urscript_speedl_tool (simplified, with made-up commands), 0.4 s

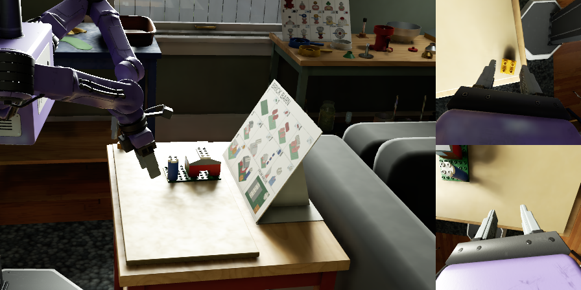R -129 693 1378, 30 94 16, 48 0 -88, 50. L -252 786 1775, -5 95 -30, -99 1 17, 52. Base. Camera 837, 3 41 91, 100 -7 0

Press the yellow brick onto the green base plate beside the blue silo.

right: speedl(in_tool([0.000, 0.000, 0.000, 0.00, 0.00, 0.00]), a=5)
right: rq_move(119)
left: speedl(in_tool([-0.003, 0.001, 0.020, 0.00, 0.00, 0.00]), a=5)
left: rq_move(207)
set_base([0.000, 0.000, 0.000])
